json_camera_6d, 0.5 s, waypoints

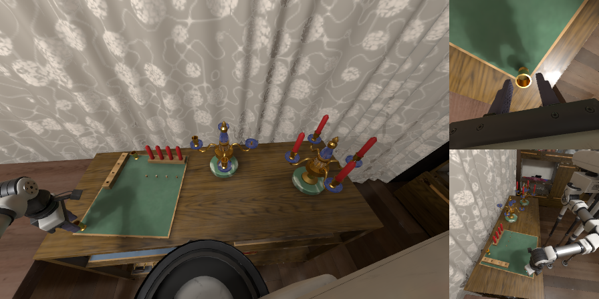R -534 261 578, 0 69 73, 68 53 -50, 42. Base. Camera 1442, 0 -69 -73
{"arm": {"position": [-0.534, 0.261, 0.578], "rotation": [0.733, -0.495, 0.465, 0.680, 0.532, -0.505], "gripper": 0.042}, "base": [0.000, 0.000, 0.000]}

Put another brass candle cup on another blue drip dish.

{"arm": {"position": [-0.535, 0.276, 0.594], "rotation": [0.733, -0.496, 0.465, 0.680, 0.531, -0.506], "gripper": 0.042}, "base": [0.000, 0.000, 0.000]}
